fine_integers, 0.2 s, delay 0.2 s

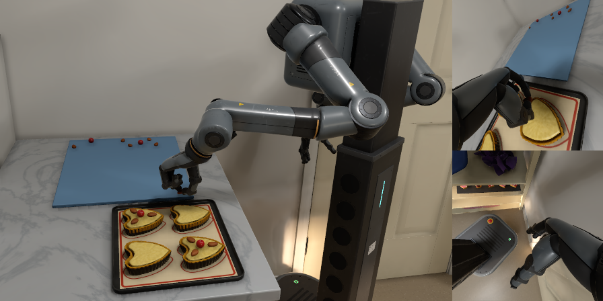R 151 -183 782, -54 4 -84, 83 20 -52, 96, tips 17 -13 122, 29 106 123, 6 107 125, -18 107 121. L 137 523 889, 0 0 -100, -97 -25 0, 0, tips 17 -33 107, 25 -55 109, 6 -43 66, -13 -42 59. Base. Camera -616 1225 1432, 60 -70 -38, -75 -67 4
15135,-18319,78234,-16873,-20338,4420,9600,1684,-1270,12193,2906,10597,12349,560,10701,12461,-1797,10680,12108,13722,52254,88917,24822,-19190,24,31,1707,-3265,10705,2469,-5547,10927,560,-4346,6578,-1339,-4155,5887,0,0,0

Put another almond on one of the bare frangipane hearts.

15152,-18323,78225,-16871,-20336,4419,9600,1682,-1267,12194,2905,10593,12351,560,10697,12462,-1797,10676,12109,9471,55356,87528,27042,-15854,-70,0,1751,-3563,10599,2471,-5157,10710,560,-4347,6656,-1326,-4158,5879,-3,2,-3
